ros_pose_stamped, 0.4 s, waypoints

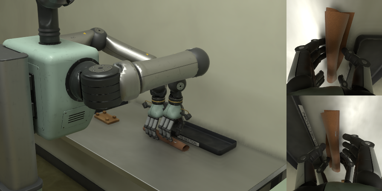R 587 -51 49, -1 4 -100, -100 4 1, 44, tips 0 -31 145, 23 30 146, 0 30 147, -23 30 147. L 594 40 19, 0 -4 -100, 100 -5 1, 39, tips 0 29 145, 23 -28 146, 0 -28 147, -23 -27 147. Base. Camera -534 -1041 759, 65 68 -34, 73 -69 1
right_pose: {position: {x: 0.5866, y: -0.0512, z: 0.0489}, orientation: {x: -0.691, y: 0.723, z: 0.018, w: 0.010}}
right_gripper: {position: 0.0438}
right_thumb: {thumb_x: 0.0000, thumb_y: -0.0315, thumb_z: 0.1447}
right_index: {index_x: 0.0230, index_y: 0.0301, index_z: 0.1464}
right_middle: {middle_x: 0.0000, middle_y: 0.0300, middle_z: 0.1465}
right_ring: {ring_x: -0.0230, ring_y: 0.0303, ring_z: 0.1467}
left_pose: {position: {x: 0.5945, y: 0.0402, z: 0.0189}, orientation: {x: 0.725, y: 0.688, z: -0.013, w: 0.016}}
left_gripper: {position: 0.0389}
left_thumb: {thumb_x: 0.0000, thumb_y: 0.0291, thumb_z: 0.1449}
left_index: {index_x: 0.0230, index_y: -0.0282, index_z: 0.1464}
left_middle: {middle_x: 0.0000, middle_y: -0.0275, middle_z: 0.1469}
left_ring: {ring_x: -0.0230, ring_y: -0.0274, ring_z: 0.1468}
base: {forward: 0.0000, left: 0.0000, turn_left: 0.000}

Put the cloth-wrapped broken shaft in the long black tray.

right_pose: {position: {x: 0.5892, y: -0.0525, z: 0.0165}, orientation: {x: -0.691, y: 0.723, z: 0.018, w: 0.010}}
right_gripper: {position: 0.0436}
right_thumb: {thumb_x: 0.0000, thumb_y: -0.0319, thumb_z: 0.1447}
right_index: {index_x: 0.0230, index_y: 0.0303, index_z: 0.1464}
right_middle: {middle_x: 0.0000, middle_y: 0.0301, middle_z: 0.1464}
right_ring: {ring_x: -0.0230, ring_y: 0.0298, ring_z: 0.1469}
left_pose: {position: {x: 0.5946, y: 0.0403, z: 0.0186}, orientation: {x: 0.725, y: 0.688, z: -0.013, w: 0.016}}
left_gripper: {position: 0.0397}
left_thumb: {thumb_x: 0.0000, thumb_y: 0.0294, thumb_z: 0.1451}
left_index: {index_x: 0.0230, index_y: -0.0287, index_z: 0.1472}
left_middle: {middle_x: 0.0000, middle_y: -0.0277, middle_z: 0.1469}
left_ring: {ring_x: -0.0230, ring_y: -0.0279, ring_z: 0.1470}
base: {forward: 0.0000, left: -0.0001, turn_left: 0.000}
